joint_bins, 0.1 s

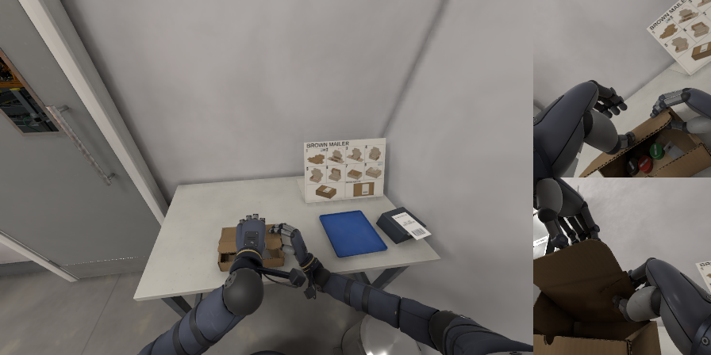R joints 15 37 -60 84 42 54 25, 487 -78 894, 54 84 -10, 45 -19 87, 1, tips 18 43 122, 20 59 125, 4 59 126, -13 59 123, -28 59 109. L joints 16 9 -60 128 -32 -85 46, 438 -32 978, 49 -8 -87, -86 14 -50, 38, tips 14 -21 124, 21 -74 126, 4 -74 125, -13 -75 122, -28 -77 109. Torso joints 734. Base. Camera 133 -11 1456, 76 -11 -64, -14 -99 0

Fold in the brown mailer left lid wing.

129 128 127 127 126 129 129 1 128 128 128 128 128 128 128 128 128 128 128 128 128 128 128 124 130 126 126 123 132 132 107 128 128 128 128 128 128 128 128 128 128 128 128 128 128 128 128 128 128 128
